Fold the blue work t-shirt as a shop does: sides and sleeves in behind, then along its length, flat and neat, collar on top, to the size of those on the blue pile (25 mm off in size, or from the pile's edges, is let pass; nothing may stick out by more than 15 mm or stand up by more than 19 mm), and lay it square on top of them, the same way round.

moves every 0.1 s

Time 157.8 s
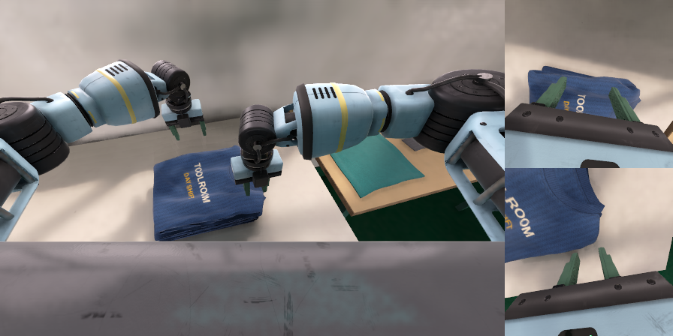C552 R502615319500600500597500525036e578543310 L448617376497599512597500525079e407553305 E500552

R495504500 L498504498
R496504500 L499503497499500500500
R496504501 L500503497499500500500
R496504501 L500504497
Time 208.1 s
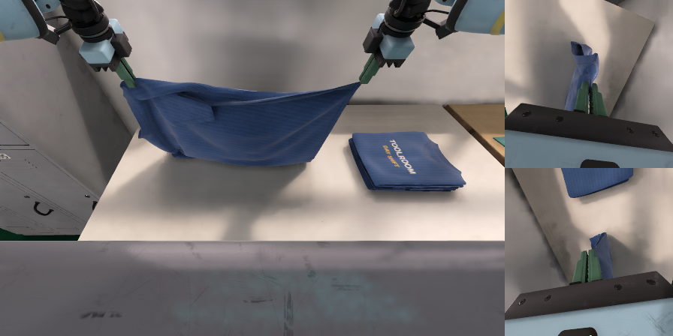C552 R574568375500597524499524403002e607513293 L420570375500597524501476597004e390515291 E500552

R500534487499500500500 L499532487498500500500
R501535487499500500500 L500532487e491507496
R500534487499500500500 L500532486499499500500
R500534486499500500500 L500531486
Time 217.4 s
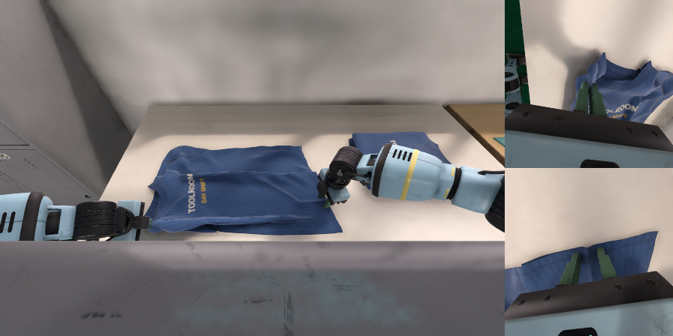C552 R564656333500600500519500402032e617571286 L420648309501594534500466594004e361554261 E500552

hold
hold
hold
R500503500500500500495
hold
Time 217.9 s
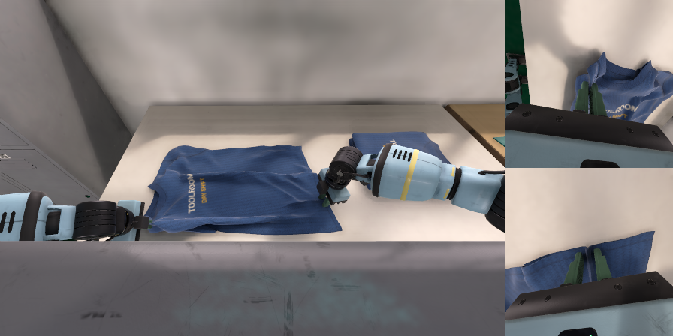C552 R564656333500600500519500402021e617571286 L420648309501594534500466594004e361554261 E500552

hold
hold
R500503499500500500495
hold
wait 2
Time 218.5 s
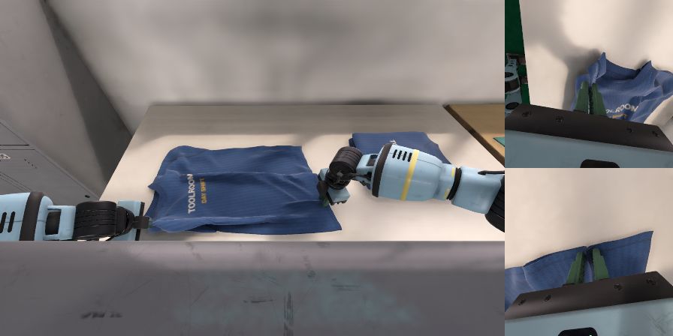C552 R564656333500600500519500402016e617571286 L420648309501594534500466594004e361554261 E500552

R500504499500500500495
hold
hold
R500503499
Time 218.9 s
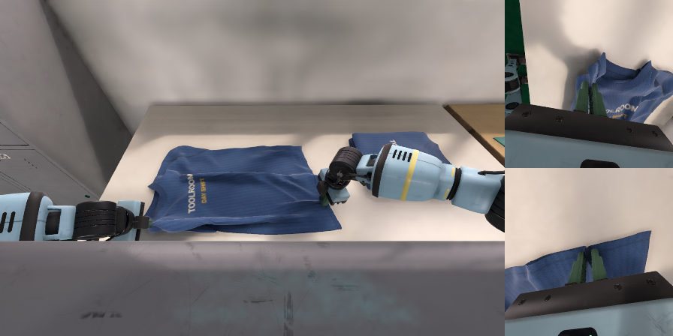C552 R564656333500600501519500402012e617571286 L420648309501594534500466594004e361554261 E500552

R500503499499500500497
R500503500499500500497
hold
hold
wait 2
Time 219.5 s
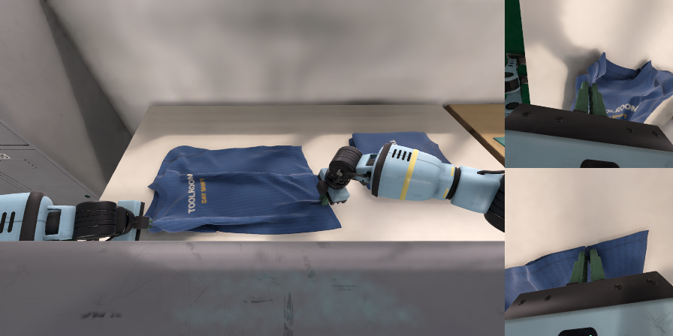C552 R564656333500600500519500402008e617571286 L420648309501594534500466594004e361554261 E500552

R501503499500500500495
hold
hold
hold
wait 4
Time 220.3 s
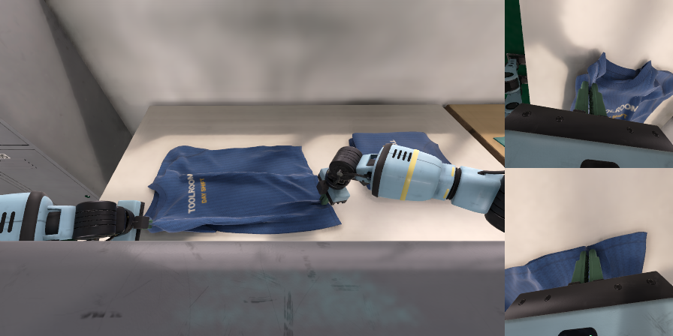C552 R564656333500600500519500402004e617571286 L420648309501594534500466594004e361554261 E500552

R502490499500501500500 L500490506497500501500
R503476499500503501500 L500479512494500501500
R503467501500503501500 L500474515493500500500
R503467500499503500500 L499476514493500500500
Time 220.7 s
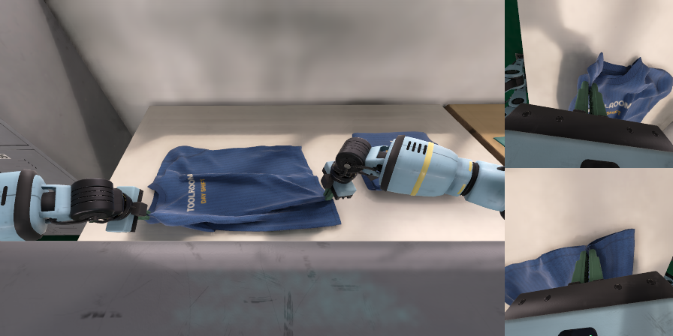C552 R564648333499600500516500401004e620568284 L419641313500596528500472596004e361550262 E500552

R503467499499504500500 L498476514493500500500
R503468499500504500500 L499475514493500500500
R503467500500503500500 L499476514493500500500
R503467500499503500500 L500475513493500500500
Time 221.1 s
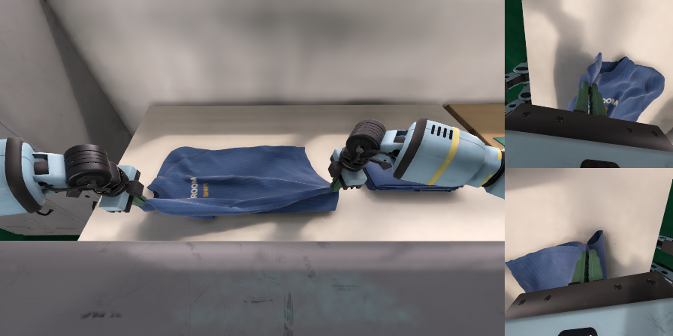C552 R566631332499600500510500400004e623562283 L419629320500599516500484599004e363546265 E500552

R503463500500503500500e506482499 L499469512494500500500e503485507
R503460499500503500500e506480499 L499462510496500500500e502483504
R503457499 L500459509496501500500e502484503
R503458499499502500500 L499459508496501500500e503486503
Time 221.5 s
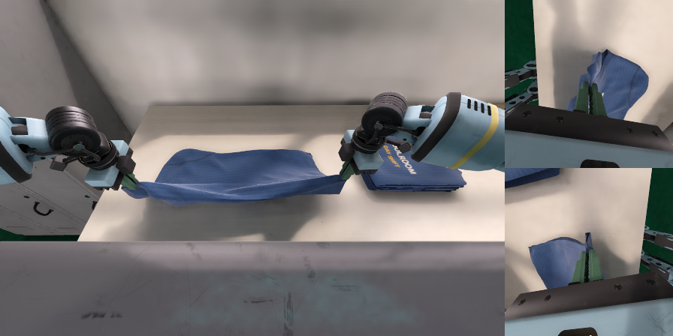C552 R567614332499600500506501400004e626554282 L419612325500600510501490600004e364539267 E500552

R503457499500503500500 L499459509496500500500
R503458499500503500500 L499459509496500500500
R504458499499502500500 L499460509496500500500
R503457499499502500500 L499459509496500500500
